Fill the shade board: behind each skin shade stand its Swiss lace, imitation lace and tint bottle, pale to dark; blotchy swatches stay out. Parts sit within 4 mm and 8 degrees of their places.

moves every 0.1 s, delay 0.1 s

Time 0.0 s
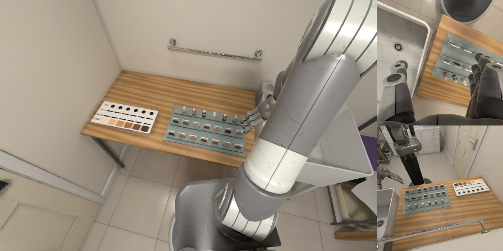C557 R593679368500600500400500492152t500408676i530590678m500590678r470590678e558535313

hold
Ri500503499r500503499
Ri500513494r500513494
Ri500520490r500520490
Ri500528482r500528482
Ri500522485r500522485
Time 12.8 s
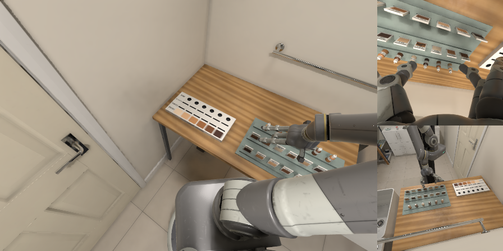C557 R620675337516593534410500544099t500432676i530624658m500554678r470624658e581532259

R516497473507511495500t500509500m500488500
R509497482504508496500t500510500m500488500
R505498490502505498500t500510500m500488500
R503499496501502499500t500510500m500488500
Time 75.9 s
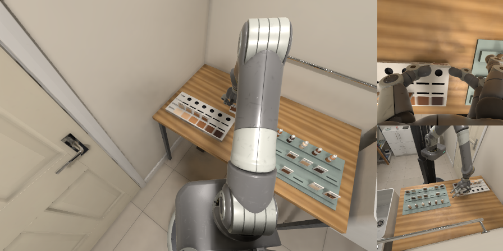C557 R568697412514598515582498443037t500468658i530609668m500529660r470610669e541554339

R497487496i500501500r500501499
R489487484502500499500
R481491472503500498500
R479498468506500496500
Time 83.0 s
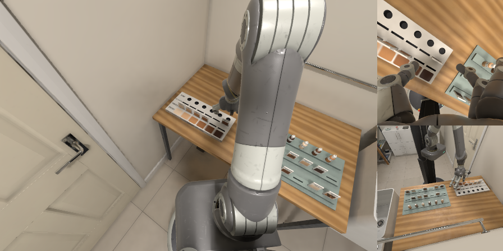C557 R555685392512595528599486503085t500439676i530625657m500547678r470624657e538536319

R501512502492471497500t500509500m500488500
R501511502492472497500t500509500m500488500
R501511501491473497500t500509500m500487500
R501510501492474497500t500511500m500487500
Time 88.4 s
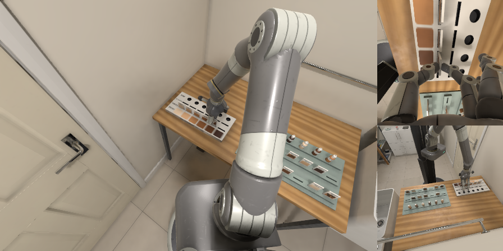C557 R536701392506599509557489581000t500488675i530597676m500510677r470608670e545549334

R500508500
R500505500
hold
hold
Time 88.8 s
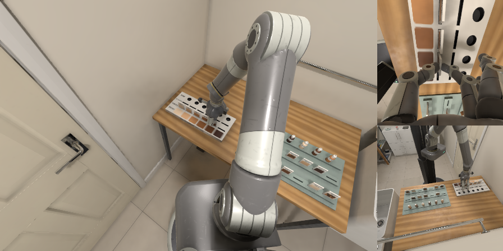C557 R536704392506599509557489581000t500488675i530597676m500510677r470608670e545551335

Rt500510496m500484493
Rt500503499m500495498
Rt500499500m500501500
Rt500498500m500502500
Rt500497500m500503500
Rt500497500
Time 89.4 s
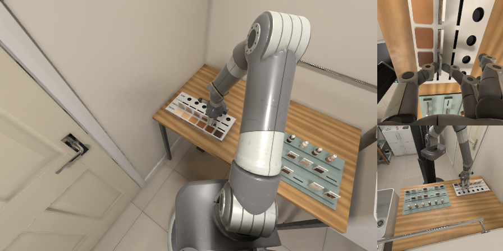C557 R536703392506599509557489581005t500485675i530597676m500513678r470608670e545551335

hold
Rt500498500i500509495m500501500r500505496
R500498500t500498500i500516491m500501500r500508494
R500489500i500516490m500501500r500513490
R502480498i500514490m500501500r500511491
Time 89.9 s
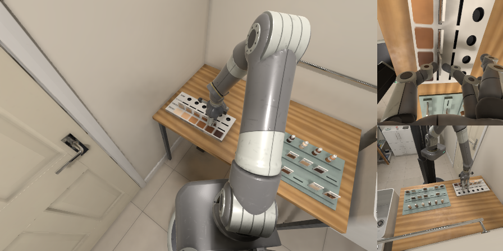C557 R536703392506599509557489581008t500483676i530608670m500515678r470613667e545549334

R514475486i500510492m500501500r500509493
R528475472i500511491
R539481463r500503497
R543489458i500505496
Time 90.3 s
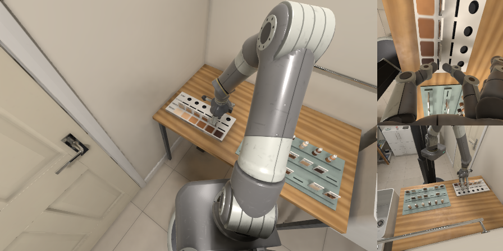C557 R545692384507599510557488581010t500482676i530621660m500516678r470623658e550540322

R544496457r500501499
R544500457i500501499
R544503457499499500500e524493477
R543506458
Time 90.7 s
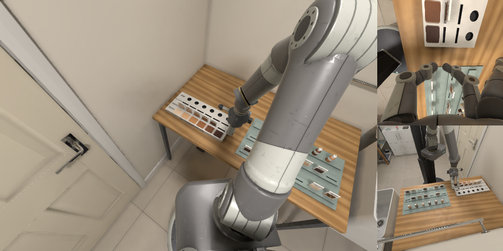C557 R564691365506599510557488582010t500482676i530624657m500516678r470625657e560534310

R538510463
R529513471
R518514482
R509513491
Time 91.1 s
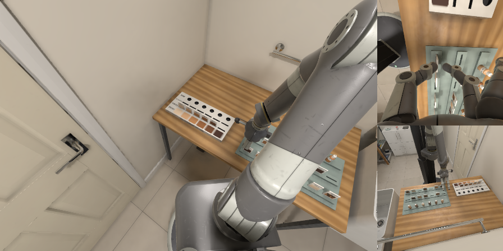C557 R579695350506599509556489582010t500482676i530624657m500516678r470625657e567535308

R504507497
R501502500
hold
hold
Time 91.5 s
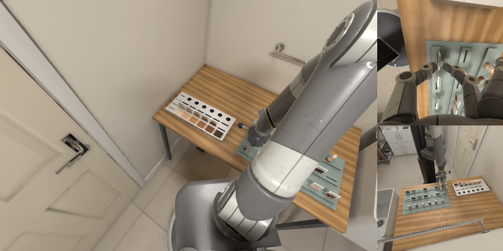C557 R581698349506599509556489582010t500482676i530624657m500516678r470624657e568537309

R500506500
R501512499
R501514500
R500513500
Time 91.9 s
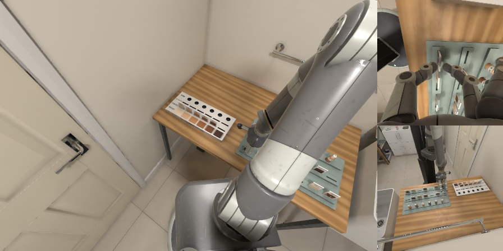C557 R581702349506599509556489582010t500482676i530624657m500516678r470625657e568539314

R500507500
hold
hold
R500500499
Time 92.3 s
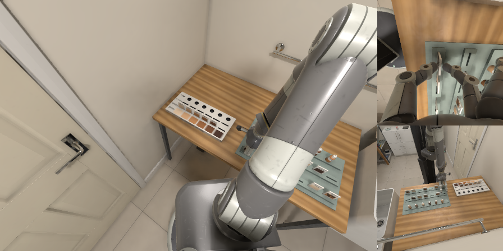C557 R581704349506599509556489582010t500482676i530624657m500516678r470624657e567541316

Rt500503500m500496500
Rt500504500
Rm500495500
Rt500504500m500495500
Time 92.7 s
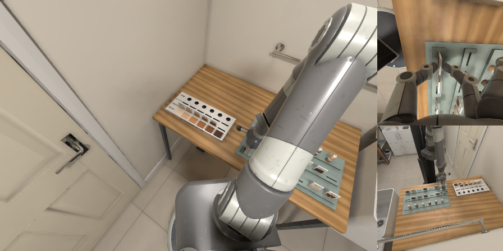C557 R581704349506599509556489582005t500485676i530624657m500513678r470624657e567541316

Rt500504500m500495500
Rt500502499m500496498
Rt500507497i500495505m500488494r500494505
Rt500512494i500493506m500480490r500493506
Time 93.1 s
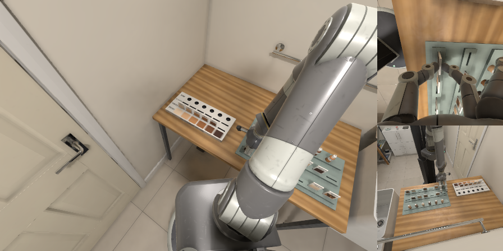C557 R581704349506599509556489582001t500486676i530624657m500510678r470624658e567540316

R500499500t500513494i500493506m500480490r500493506
R500494500t500513494i500490508m500479490r500492506
R499488500i500493505m500480490r500492506
R499485500i500495503r500492506
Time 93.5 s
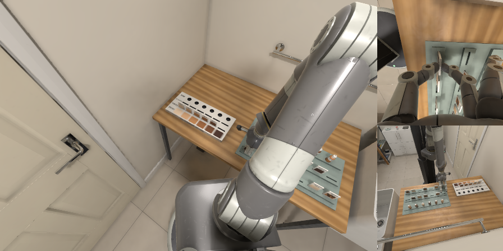C557 R581702349506599509556489582000t500487675i530611668m500510677r470614666e567539313

R500485500i500497502r500492505
R500485500r500492505
R500484501r500492505
R500482501r500492504
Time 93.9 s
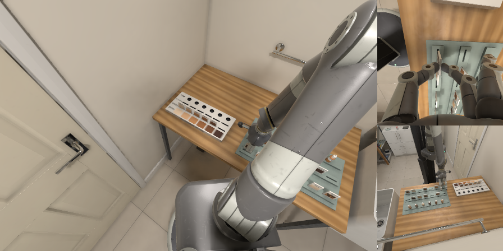C557 R581695349507599509556489582000t500487675i530605672m500510677r470605672e567534306

R497480504
R485479515
R473479528r500496502e488494496
R465485537500500500500
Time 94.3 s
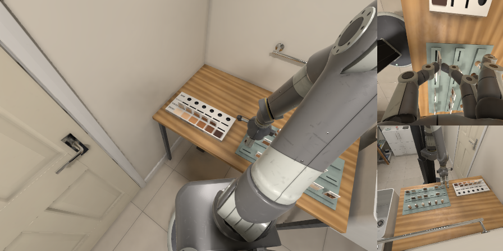C557 R574685356507599509556489582000t500487675i530605672m500510677r470598675e563531301

R462492541
R460497542
R462500540
R467501534
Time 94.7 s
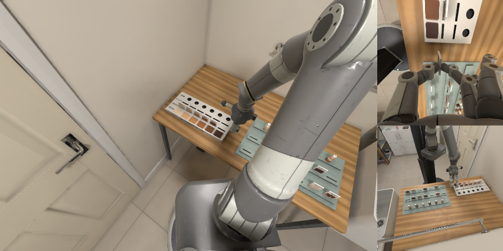C557 R558683373507599509556489582000t500487675i530605672m500510677r470596676e557534310

R474503528
R482505519
R490507510
R496510504
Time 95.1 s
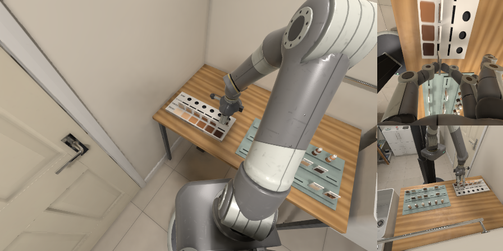C557 R549685382507599509556489582000t500487675i530606672m500510677r470596676e554537318

R499514501
R500520500
R501523500501500500500e502512515
R500521500
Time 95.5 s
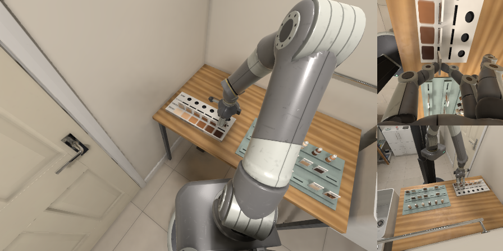C557 R549694383506599509556489582000t500487675i530606672m500510677r470596676e554542324

R500515500
R500507500
hold
hold
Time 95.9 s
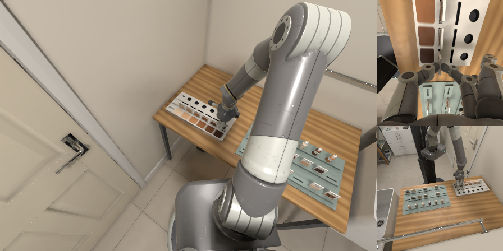C557 R549698383506599510556488582000t500487675i530606672m500510677r470596676e554544327

R500500500
hold
R500501502
R500502503
